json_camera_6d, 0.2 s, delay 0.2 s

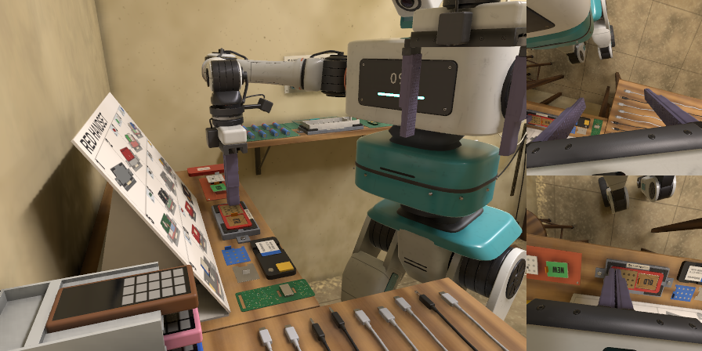R -66 50 834, 4 94 34, 27 32 -91, 1. L 264 -55 533, 4 94 34, 62 24 -74, 128. Base. Camera 358, -4 -94 -34
{"right": {"position": [-0.066, 0.050, 0.834], "rotation": [0.961, -0.125, 0.245, 0.273, 0.318, -0.908], "gripper": 0.001}, "left": {"position": [0.264, -0.055, 0.533], "rotation": [0.781, -0.241, 0.576, 0.623, 0.243, -0.743], "gripper": 0.128}, "base": [0.000, 0.000, 0.000]}

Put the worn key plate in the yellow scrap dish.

{"right": {"position": [-0.066, 0.035, 0.828], "rotation": [0.961, -0.124, 0.246, 0.273, 0.318, -0.908], "gripper": 0.000}, "left": {"position": [0.264, -0.055, 0.532], "rotation": [0.781, -0.241, 0.576, 0.623, 0.243, -0.743], "gripper": 0.128}, "base": [0.000, 0.000, 0.000]}
